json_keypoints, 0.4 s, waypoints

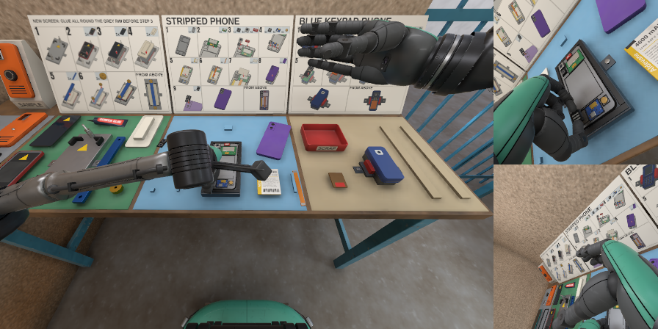R 473 -99 1137, 0 100 -1, 100 0 -10, 96, tips 15 -12 123, 21 106 124, 4 106 125, -13 107 122, -28 104 102. L 433 91 849, -1 18 -98, -100 2 1, 7, tips 18 -31 107, 18 -61 108, 7 -45 63, -10 -43 56, -22 -41 51. Base. Head 0 38. Camera 174 0 1220, 64 0 -76, 0 -100 0
{"right": {"points": [472.5, -218.9, 1138.5, 415.2, -98.6, 1142.3, 530.7, -99.2, 1131.1], "thumb": [14.9, -12.0, 123.1], "index": [21.1, 105.6, 124.2], "middle": [3.9, 106.3, 125.3], "ring": [-12.6, 106.7, 121.6], "little": [-28.1, 104.4, 102.2]}, "left": {"points": [433.6, 69.4, 967.0, 419.6, 91.0, 849.1, 446.2, 90.6, 848.8], "thumb": [17.9, -31.2, 107.0], "index": [18.0, -60.7, 108.0], "middle": [6.5, -45.1, 63.0], "ring": [-10.0, -43.1, 55.8], "little": [-21.7, -41.4, 50.9]}, "base": [0.0, 0.0, 0.000], "head": [0.001, 0.664]}

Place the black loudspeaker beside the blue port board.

{"right": {"points": [472.3, -218.4, 1138.8, 414.9, -98.2, 1142.6, 530.4, -98.7, 1131.5]}, "left": {"points": [435.6, 68.5, 962.6, 423.7, 90.1, 844.8, 443.6, 89.5, 844.3], "thumb": [17.9, -36.9, 104.1], "index": [19.0, -54.1, 105.5], "middle": [6.5, -44.3, 62.6], "ring": [-10.3, -42.6, 56.0], "little": [-21.3, -41.4, 50.9]}, "base": [-0.1, 0.0, 0.000], "head": [0.011, 0.661]}
